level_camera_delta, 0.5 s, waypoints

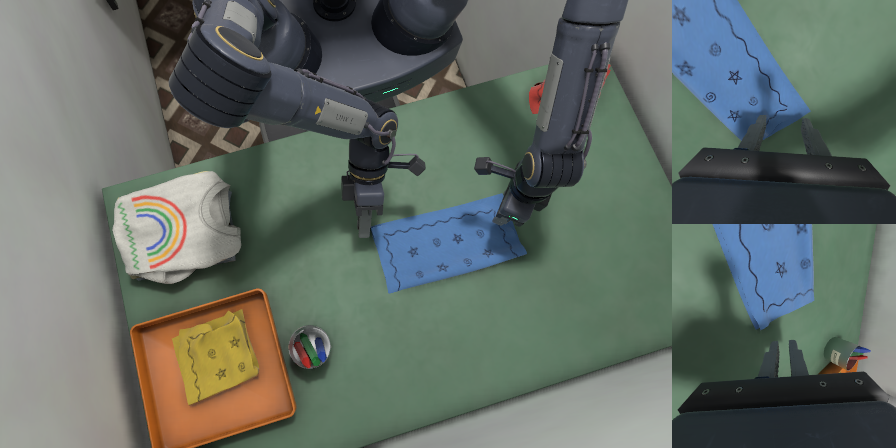R 49 926 233, -2 81 -59, 8 -58 -81, 14. L 328 930 276, 0 100 0, 43 0 90, 50. Base. Camera 984, 0 97 25, 100 0 0

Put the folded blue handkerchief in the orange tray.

R534457491535554486500 L537440546500433499500 B500500500
